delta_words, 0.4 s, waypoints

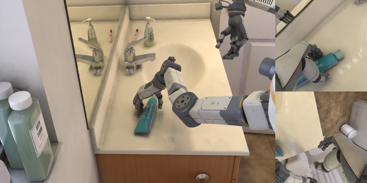R 287 569 1093, -63 44 -64, 59 81 -2, 42, tips 15 18 125, 24 75 125, 7 75 125, -9 40 66, -21 39 60. L 10 795 1076, 10 99 8, 96 -7 -28, 62, tips 15 -8 124, 21 -85 126, 4 -85 125, -13 -85 121, -27 -84 109. Camera 820, -3 56 83, 100 5 0

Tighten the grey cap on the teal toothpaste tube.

R right 0 tipaway 0 close 1t500500500i500501500m500500500r500500500l500500500 L up 7 close 2t500498500i500500500m500500500r500500500l500497500
